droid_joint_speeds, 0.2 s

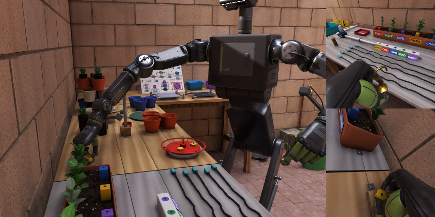R joints 80 28 -127 38 -49 19 165, 686 -316 27, 4 1 -100, 98 17 4, 10, tips 17 28 107, 18 63 108, 6 44 70, -10 40 62, -21 40 56. L joints 5 67 -11 104 78 -42 32, 481 341 142, 9 -55 -83, -99 -16 0, 10, tips 16 -29 124, 15 -63 125, 7 -45 63, -10 -43 56, -22 -42 51. Torso joints 431. Base. Camera 1281 528 469, -76 -61 -23, -62 78 0

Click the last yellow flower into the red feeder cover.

[0.35, 0.10, -0.30, 0.38, -0.10, -0.03, 0.34, 1.00, 0.000, 0.000, 0.000, 0.000, 0.000, 0.000, 0.000, 0.000, -0.008, 0.000, 0.000, -0.006, -0.003, 0.000, -0.008, 0.00, 0.00, 0.00, 0.00, 0.00, 0.00, 0.00, 1.00, 0.000, 0.000, 0.000, 0.000, 0.000, 0.000, 0.000, 0.000, 0.000, 0.000, 0.000, 0.000, 0.000, 0.000, 0.000, 0.000, 0.000, 0.000, 0.00]
